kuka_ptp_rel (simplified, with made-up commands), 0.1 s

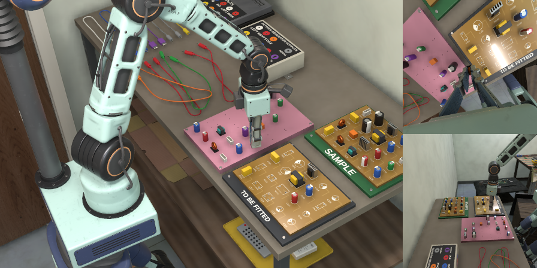R joints -23 22 -21 118 12 42 10, 442 43 75, 0 1 -100, -26 -96 -1, 8. Torso joints 364. Camera -176 -1094 1312, 28 68 -68, 89 -44 -7

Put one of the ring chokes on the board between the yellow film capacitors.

PTP_REL {A1 2.38, A2 0.07, A3 0.98, A4 0.13, A5 -0.24, A6 -0.10, A7 -6.23}
GRIP(0.0)
